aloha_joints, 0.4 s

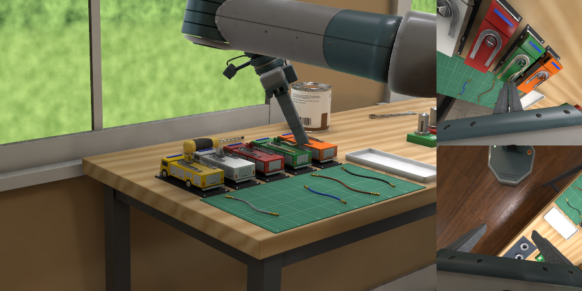R joints 109 6 -88 78 -72 97 -106, 599 66 1065, 0 0 -100, 0 100 0, 128. L joints -48 100 38 85 124 -76 -83, 518 573 889, 8 -43 -90, 98 19 0, 4. Torso joints 615. Camera -990 296 1279, 92 29 -26, 30 -95 2
[-0.833, 1.752, 0.661, 1.483, 2.165, -1.323, -1.447, 0.03, 1.908, 0.098, -1.540, 1.370, -1.254, 1.696, -1.843, 1.00, 0.615]

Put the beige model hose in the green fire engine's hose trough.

[-0.935, 1.888, 0.644, 1.344, 2.304, -1.418, -1.516, 0.00, 1.909, 0.097, -1.540, 1.372, -1.254, 1.696, -1.841, 1.00, 0.615]
